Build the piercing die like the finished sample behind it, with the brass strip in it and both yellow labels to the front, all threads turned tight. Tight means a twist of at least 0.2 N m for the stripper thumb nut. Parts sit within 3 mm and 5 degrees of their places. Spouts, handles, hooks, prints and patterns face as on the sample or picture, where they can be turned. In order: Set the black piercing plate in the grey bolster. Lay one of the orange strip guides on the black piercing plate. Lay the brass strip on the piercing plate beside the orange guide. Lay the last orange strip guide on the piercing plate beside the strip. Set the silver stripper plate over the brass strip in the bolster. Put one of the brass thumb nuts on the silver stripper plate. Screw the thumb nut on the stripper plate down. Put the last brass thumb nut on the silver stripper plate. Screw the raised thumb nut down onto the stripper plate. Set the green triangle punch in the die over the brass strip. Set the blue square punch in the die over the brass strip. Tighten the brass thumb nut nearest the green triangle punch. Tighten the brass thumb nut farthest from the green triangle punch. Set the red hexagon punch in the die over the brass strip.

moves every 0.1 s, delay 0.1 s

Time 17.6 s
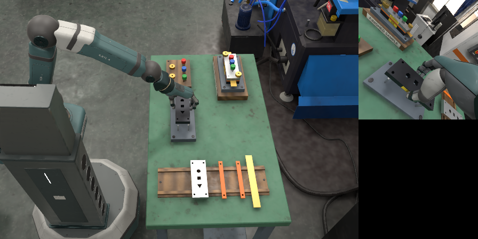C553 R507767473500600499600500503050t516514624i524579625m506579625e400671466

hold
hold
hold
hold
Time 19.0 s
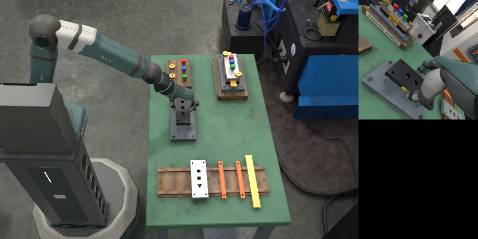C553 R507768471500600498600500503050t515514624i524579625m507579625e401672467

R500500500
R500501500
R499501500
hold
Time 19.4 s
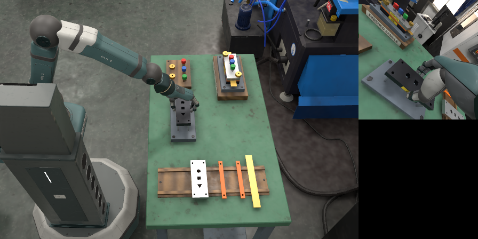C553 R507769471500600498600500503050t515514624i524579625m507579625e402672467

hold
hold
R500501500
R500505500
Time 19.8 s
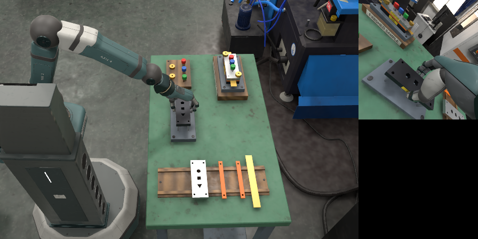C553 R507770471500600498600500503050t515514624i524579625m507579625e402672467

R499507500
R499506500
R499506500
R500508500
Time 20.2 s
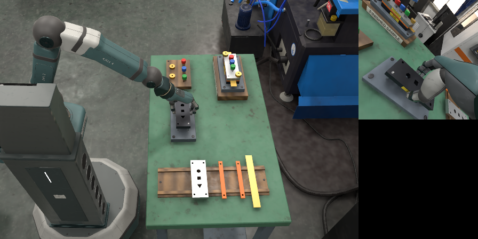C553 R507774471500600498600500503050t515514624i524579625m507579626e404673467

R500509500
R499509500
R499507500
R499509500t502523496i499488499m500488497
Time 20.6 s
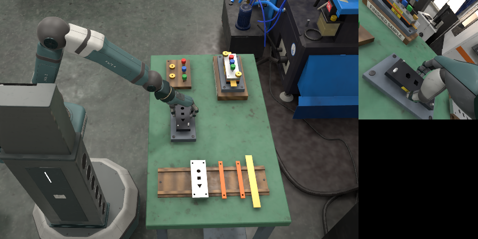C553 R507779471500600498600500503050t515514624i524579625m507579626e407673467

R500506500t500508499i499496500m500496499
Rt500499500i500501500m500501500
Rt500497500i500503500m500503500
Rt500496500i500505500m500505500
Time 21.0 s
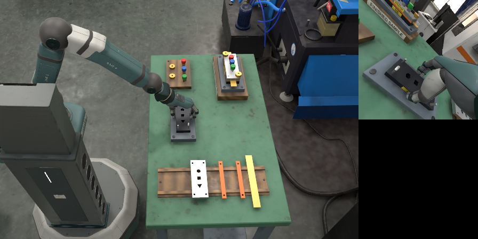C553 R507781471500600498600500503053t515512624i524581626m507581626e409674467

Rt500491500i500509500m500509500
Rt500494500i500505500m500505500
Rt500497500
Rt500501500
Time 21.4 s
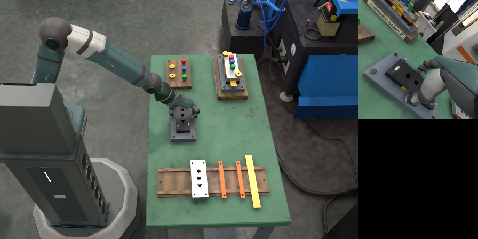C553 R507781471500600498600500503067t515506624i524588626m507588626e409674467

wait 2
R500488500
R502477500t500506500i500495500m499494500
R516476502t500512500i500489500m499488500
R532483504t500511500i500489500m500488500
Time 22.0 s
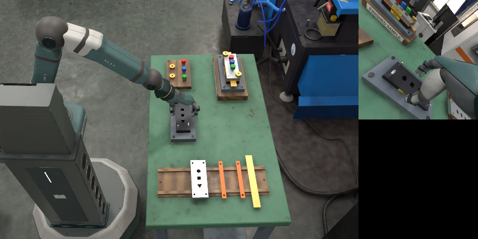C553 R508775471500600498600500503060t515509625i524585626m506584626e406673467

R545492505t500510500i500488500m500488500
R549497505t500510500i500488500
R550500505501500499500t500509500i500494500m500494500
R550501505t500503500i500496500m500496500
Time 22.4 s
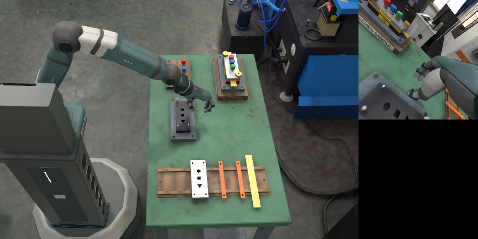C553 R526772474499600499600501504032t515522625i524569626m506571626e417678467

R550501505m500499500
R550500506t500505499i499495499m500496499
R548500506t500501500i500499500m500499500
R544501505t500505499i500498499m500497499
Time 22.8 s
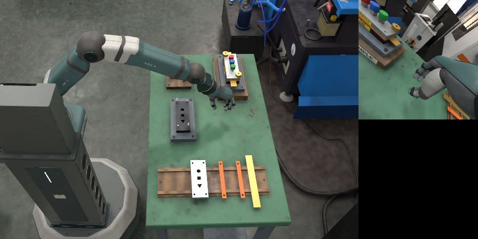C553 R547772476500600500600500504024t515527624i524565625m506567625e433688468

R534501503500500499500t500499500i500501500m500501500
R523500502i500501500
R511499502t500499500
hold
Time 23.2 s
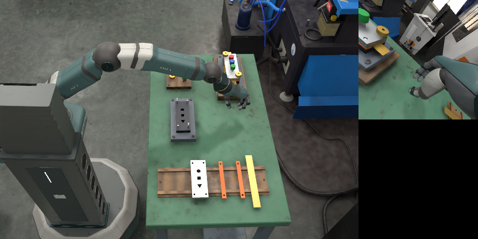C553 R560772477500600500600500504025t515527624i524566625m506567625e445700469

hold
hold
hold
hold
B494500500
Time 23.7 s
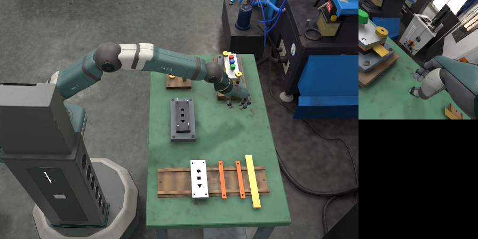C553 R560772478500600500600500504024t515527624i524566625m506567625e445700469

B483500500
B470500501
B459500501
B450500501
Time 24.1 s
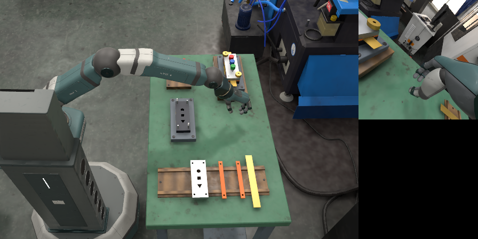C553 R560772469500600500600500504024t515527624i524566625m506567625e445700463

B442500501
B436500501
B433500501
B432500501
